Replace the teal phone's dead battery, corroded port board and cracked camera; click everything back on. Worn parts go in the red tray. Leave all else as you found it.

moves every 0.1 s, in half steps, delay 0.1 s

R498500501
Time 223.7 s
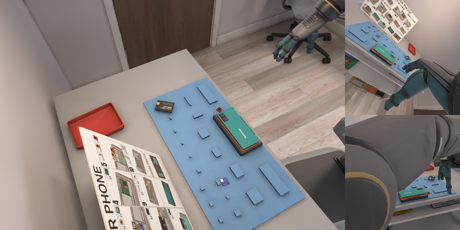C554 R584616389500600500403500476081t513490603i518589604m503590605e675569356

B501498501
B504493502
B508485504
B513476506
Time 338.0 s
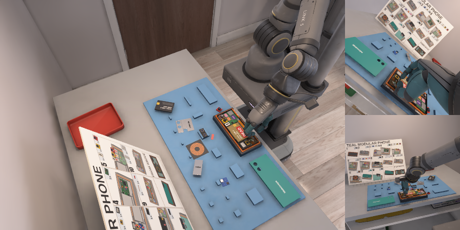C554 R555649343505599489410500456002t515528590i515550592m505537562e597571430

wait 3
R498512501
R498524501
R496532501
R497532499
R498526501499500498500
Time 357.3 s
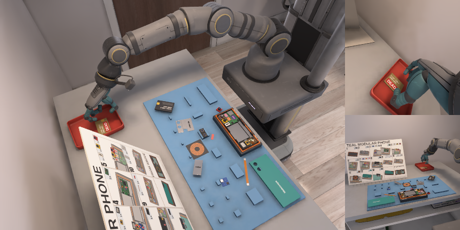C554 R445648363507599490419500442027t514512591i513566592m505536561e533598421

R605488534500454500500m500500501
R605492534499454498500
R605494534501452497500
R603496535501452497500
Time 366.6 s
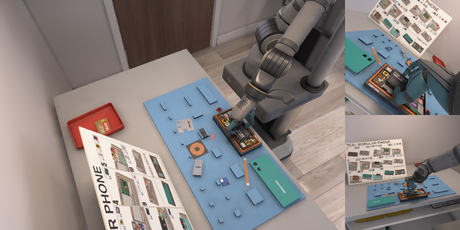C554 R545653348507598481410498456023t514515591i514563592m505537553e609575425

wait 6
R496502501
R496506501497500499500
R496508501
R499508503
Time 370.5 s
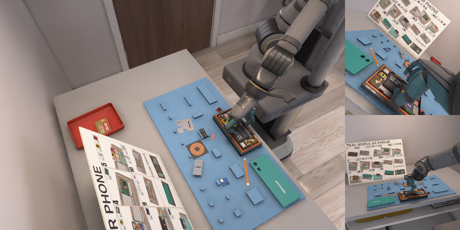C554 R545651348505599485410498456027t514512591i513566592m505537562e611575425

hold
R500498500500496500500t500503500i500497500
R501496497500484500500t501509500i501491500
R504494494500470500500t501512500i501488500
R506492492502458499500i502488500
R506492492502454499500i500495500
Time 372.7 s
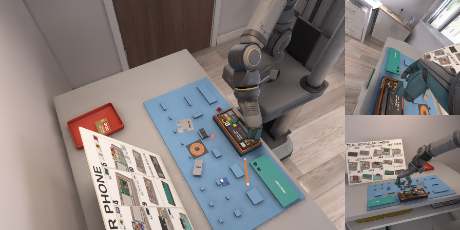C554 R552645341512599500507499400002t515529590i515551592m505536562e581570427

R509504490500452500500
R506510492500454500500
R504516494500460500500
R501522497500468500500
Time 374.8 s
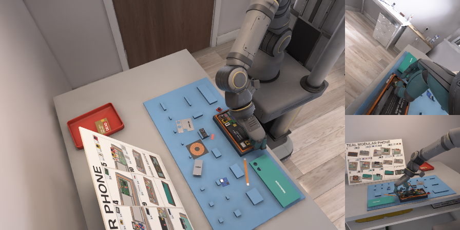C554 R554655339511599506544500410002t515529590i515551592m505536562e570573418

hold
hold
hold
Rt500502500i500497500
Rt500505500i500495500
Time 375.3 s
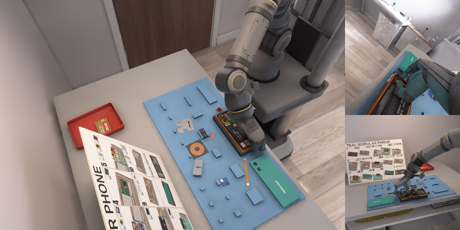C554 R554656339511599506544500410002t515529590i515551592m505536562e569574418

hold
Rt500504500i501495500
Rt500500499i500498499
Rt501503497i501495497m500500499
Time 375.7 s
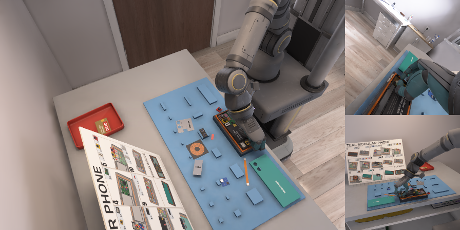C554 R554656339511599506544500410000t515531591i515547593m505536562e569573418

Rt501506496i501493495m500500497
Rt501507496
Rm500500497
Rm500500497
hold
Rm500500497
hold
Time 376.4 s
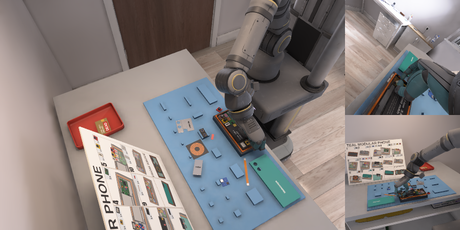C554 R554656339511599506544500410000t515531591i515547592m506537556e569574418

hold
R499496503m500500498
R499492503
R499486503
R499482503m500501499
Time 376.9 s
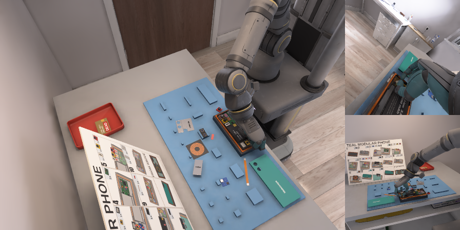C554 R554656339511599506544500410000t515531591i515547592m506537554e570573418

R498476501
R498472501
R498468501
R498466501
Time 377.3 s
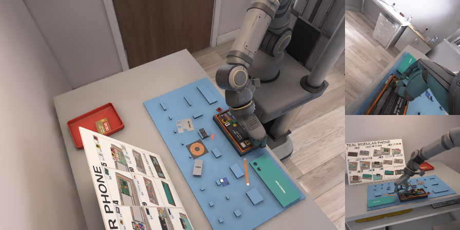C554 R554652339511599506544500410000t515531591i515547592m506538553e571573419

hold
R498486501
hold
hold
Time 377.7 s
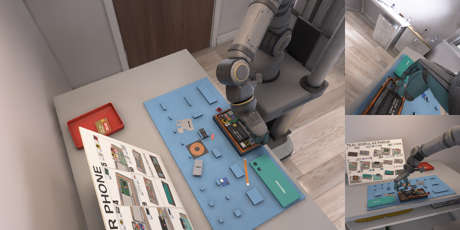C554 R554649339511599506544500410000t515531591i515547592m506538553e572572420

hold
R472498510498510501500
R443498518497520499500
R406498528495532498500
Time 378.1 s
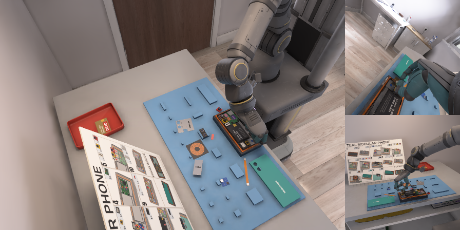C554 R549648340511599504538500408000t515531591i515547592m506538553e572572421

R385498535495540498500
R372496540493544498500
R364496542494548500500
R362496541494548500500
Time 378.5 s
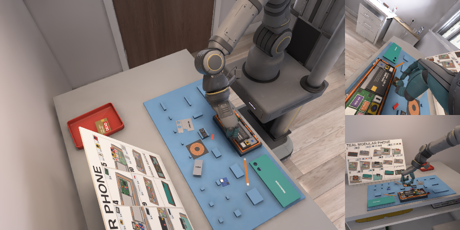C554 R531648345513599498518496402000t515531591i515547592m506538553e568573422

R360496542494548500500
R360496542494548500500
R361496544492548503500
R361498544492550503500
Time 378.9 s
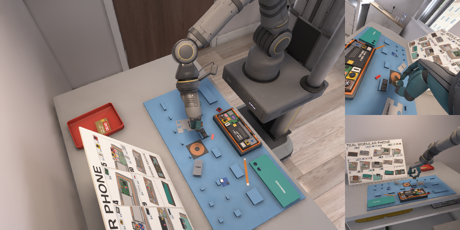C554 R508647351512599492491493401000t515531591i515547592m506538553e562575422

R362498543492550503500
R362496541492550503500
R362496541495548504500
R362496541495548504500
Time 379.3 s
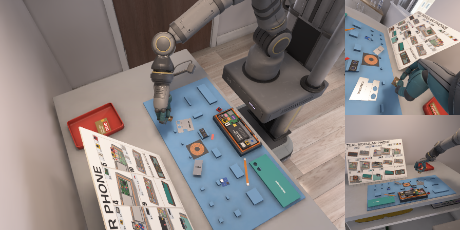C554 R485647358508599485464489408000t515531591i515547592m506538553e555578422

R362496541495548504500
R364496540493548504500
R364496540494550506500
R364498540494550506500
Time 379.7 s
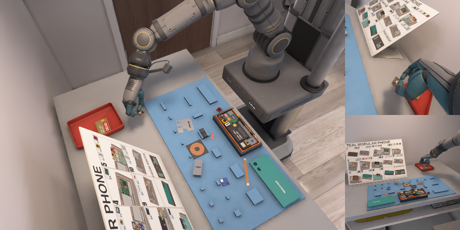C554 R459646365500598480438485423000t515531591i515547592m506538553e546584420

R366500540496548506500
R373504537496546506500
R386512533496542508500
R409524525496536508500
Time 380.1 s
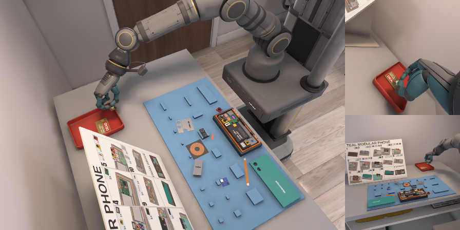C554 R439647371493598479421482442000t515531591i515547592m506538553e537593417

R434534516498528505500
R463528509
R482516504499508503500
hold
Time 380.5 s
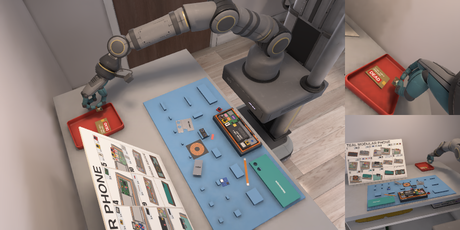C554 R432651372489597479416480450000t515531591i515547592m506538553e533600416

R498502501501502502500
hold
hold
hold
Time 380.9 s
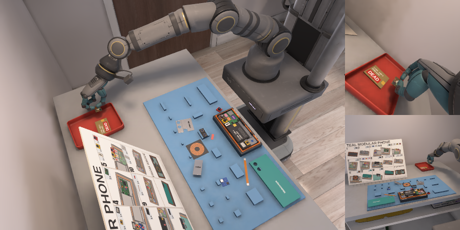C554 R432652372488597479416479450000t515531591i515547592m506538553e533599415

R500514500
R500530500
R501540502
R501540502
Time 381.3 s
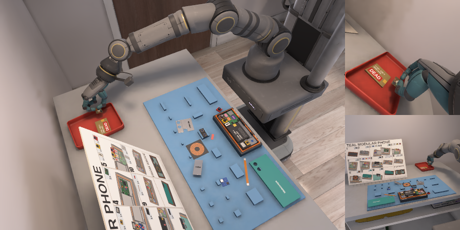C554 R432655372488597479416479450000t515531591i515547592m506538553e533600416

R501532502
R500524500
R500514500
R501508502
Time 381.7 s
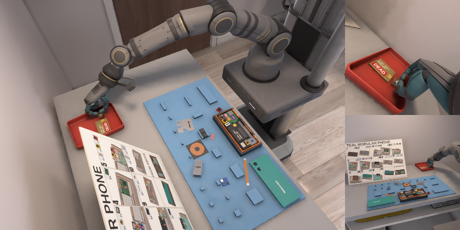C554 R432660372488597479416479450000t515531591i515547592m506538553e532601416

R501504502
hold
R500500500
hold
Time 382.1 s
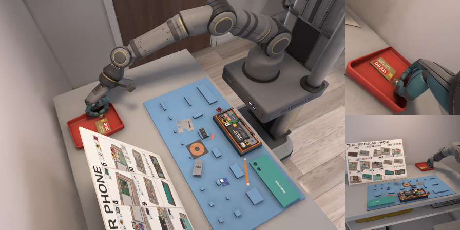C554 R432661372488597479416479450000t515531591i515547592m506538553e532601416

hold
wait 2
R502500499
hold
hold
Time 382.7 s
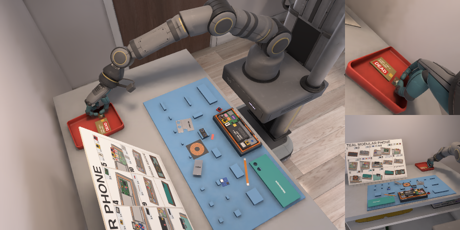C554 R432661372488597479416479450000t515531591i515547592m506538553e532601416

hold
R501498502
hold
hold
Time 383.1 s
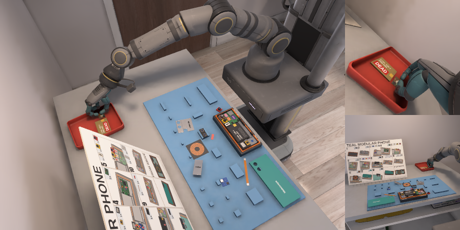C554 R432661372488597479416479450000t515531591i515547592m506538553e532601416

Rt500504498i501497499
R500498500t499500500i500499500
R500494500t500499500i500501500
R500488500t500498500i499502500
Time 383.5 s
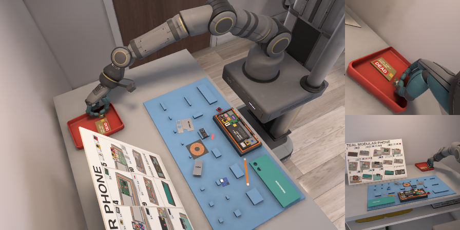C554 R432660372488597479416479450000t514530591i515548592m506538553e532601416

R500472500t501497500i500503500
R503456501t500498500m500499504
R518438498499490498500m500499506
R542432492501478497500m500499506
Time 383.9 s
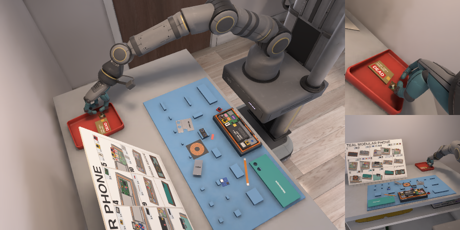C554 R433655372489597479416479450002t515528591i515550592m506537557e533599416

R576442482502468495500m500500505
R606460476504460494500
R628476473504456494500m500500502
R638488470504454494500
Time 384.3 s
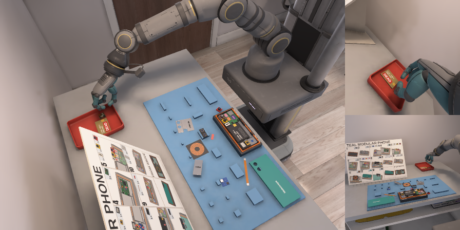C554 R448647369495598479427482434003t515528591i515550592m506536561e541589420

R641492468504454494500
R641496467506454494500
R639496463506454494500
R637498455506452494500
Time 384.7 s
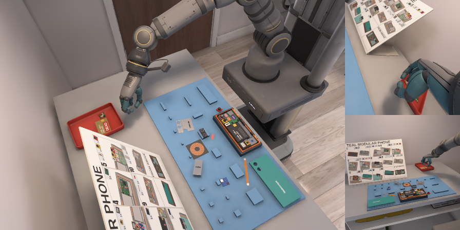C554 R474646363503598483449487415003t515528591i515550592m506536562e551580423

R633498444507452496500
R627500433507452496500
R621500421507454496500
R611500411507454496500
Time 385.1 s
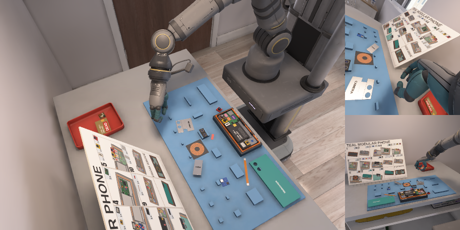C554 R493646354508599487470490405003t515528591i515550592m506536562e558577422

R604500401508454497500
R595502394508454497500
R591502390506454498500e491520448
R588502387506454500500
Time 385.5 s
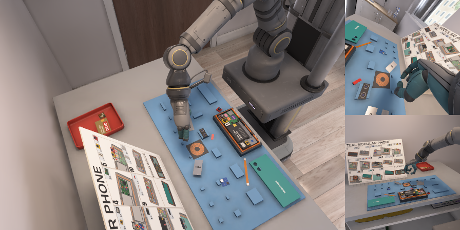C554 R509646338512599494495495400003t515528591i515550592m506536562e557578417

R587504390506456500500
R582508394506458500500
R574516407504462501500
R562524422503468501500
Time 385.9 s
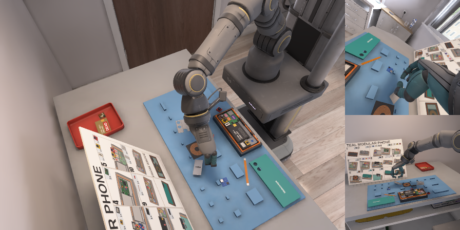C554 R523647320512599501520499402003t515528591i515550592m506536562e555584406

R544534445503476501500
R526540466502482499500
R512532485
hold
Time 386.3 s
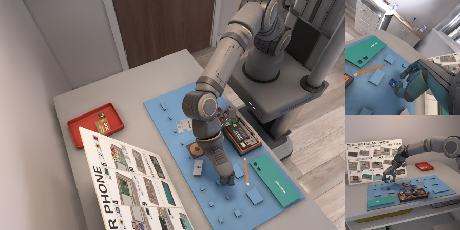C554 R529653313512599504531501405003t515528591i515550592m506536562e553589399

hold
hold
hold
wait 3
R497498503
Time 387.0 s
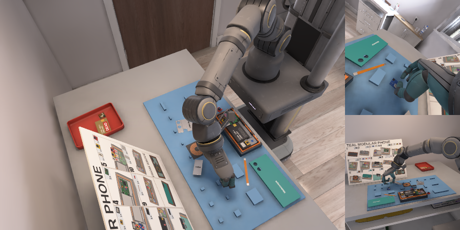C554 R529654313512599504532500405003t515528591i515550592m506536562e553590399

hold
hold
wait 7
R500512500
R500524500
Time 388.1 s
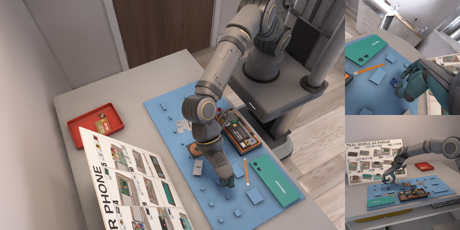C554 R529654313512599504532500405003t515528591i515550592m506536562e553590399

R500532500
R498530501
R498524501498500501500
R498520501
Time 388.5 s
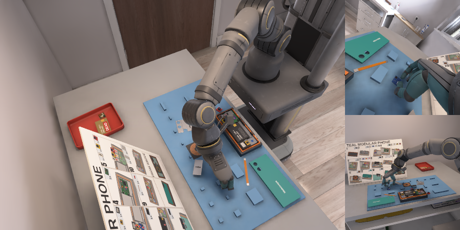C554 R529659313512599504532500405003t515528591i515550592m506536562e552591399

R500514500
R500510500
hold
hold
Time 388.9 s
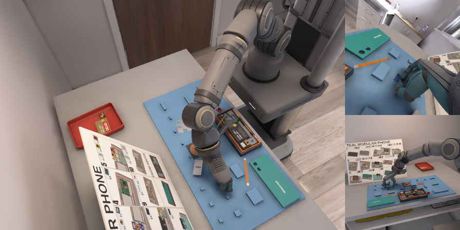C554 R529661313512599504532500405003t515528591i515550592m506536562e551592398

hold
Rt500503500i500497500
Rt500505500i500494500
hold
Rt500500499i500498499
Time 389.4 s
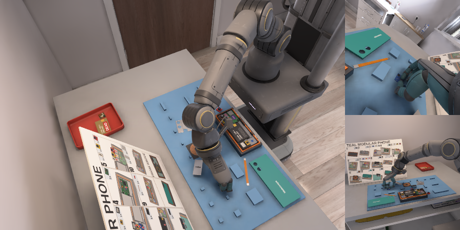C554 R529661313512599504532500405000t515530591i515547593m506536562e551592399

Rt501502497i501497497
Rt501505496i501494496m500500498
Rt501508496i501493496m500500497
hold
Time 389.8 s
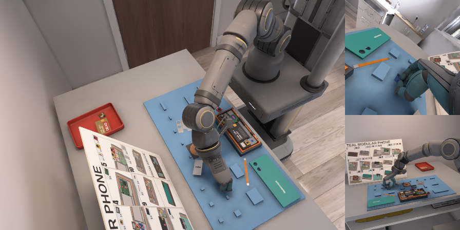C554 R529662313512599504532500405000t515529590i515547592m506536561e551592398

Rm500500497
hold
Rm500500497
hold
hold
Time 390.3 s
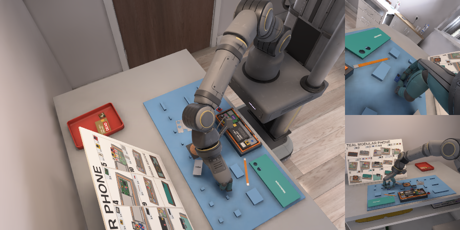C554 R529662313512599504532500405000t515530591i515547592m506536556e551592398

R499496503m500500498
R499492503
R499486503
R498482501m500501499
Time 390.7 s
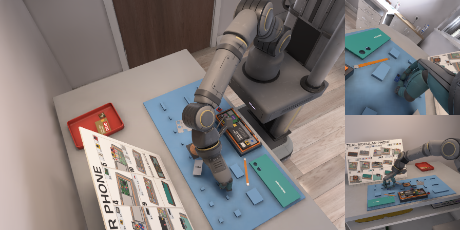C554 R529661313512599504532500405000t515530591i515547592m506536554e551591399

R500476500
R500470500
R501466502
R499466503
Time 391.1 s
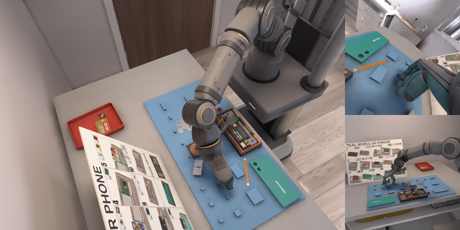C554 R529656313512599504532500405000t515530591i515547592m506537553e552590399

R499476503
hold
hold
hold
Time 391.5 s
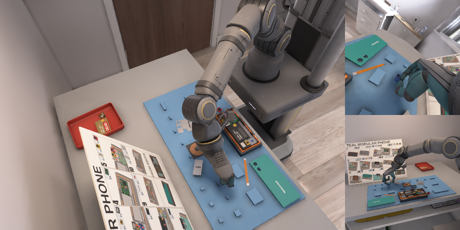C554 R529654313512599504532500405000t515530591i515547592m506537553e553590400

R498486501500514500500
R499476503500530500500
R497470510500542500500
R495472516500548500500
R491480524501548497500
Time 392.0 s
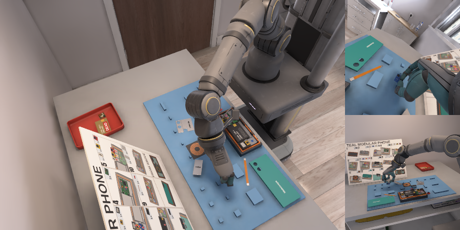C554 R529650313512599502516500401000t515530591i515547592m506537553e557585403

R491488530501548497500
R490496533499548498500
R490504533500548500500t501507497i501494497m500501499
R491512529500548500500
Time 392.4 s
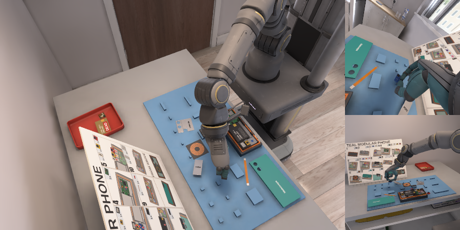C554 R528649318513599498489500401000t515530591i515547592m506537553e563579408

R494522519500546500500
R496528512499546498500
R499534504499548498500
R499534504499548498500
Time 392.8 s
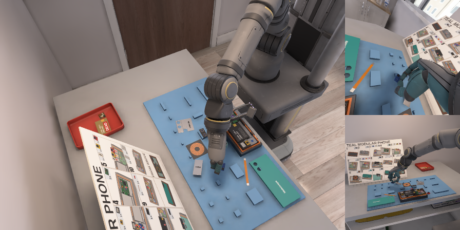C554 R527652320513599495463500407000t515530591i515547592m506538553e568577409

R501534502500546500500
R499534503500534500500
R498536501500520500500
R498528501
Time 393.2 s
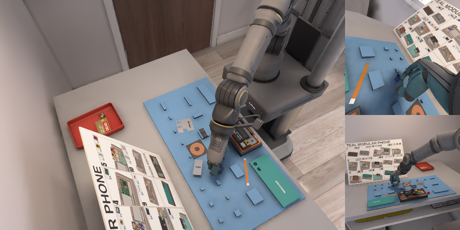C554 R527658321512599492442500419000t515530591i515547592m506538553e571577407

R498520501500504500500
hold
hold
hold
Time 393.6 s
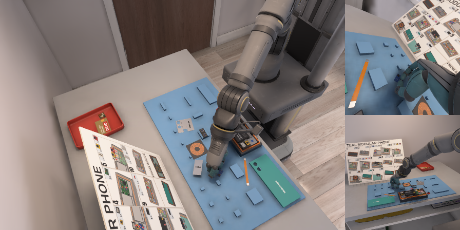C554 R527661320512599491440500420000t515530591i515547592m506538553e571578406

Rt501505497i501495497
R501498502t500502499i500498499
R501494502t500499500i500501500
R499488503t500498500i500502500
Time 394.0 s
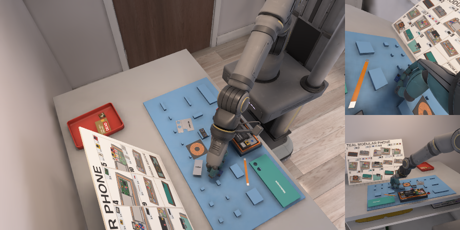C554 R527661321512599492440500420000t515530591i515547592m506538553e571578406

R499474503t500497500i500503500
R499462503500496500500t500499500i500503500m500499503
R499464503500482500500m500500505
R499476503500468500500t500501500m500500505
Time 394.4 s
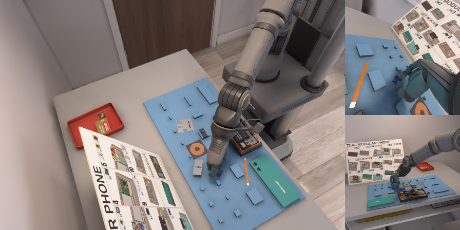C554 R527657321512599492442500419004t515528591i515550592m506538555e572577408

R498488501500456500500m500500505
R498494501500452500500m500499504
R498494501500450500500m499499504
R498494501498450501500
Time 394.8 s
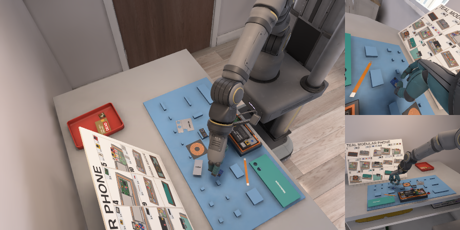C554 R527655321513599495461501408003t515528591i515551592m506537560e566578409

R498496501498450501500
R498496501498450501500
R498496501500450500500
R500494500500452500500
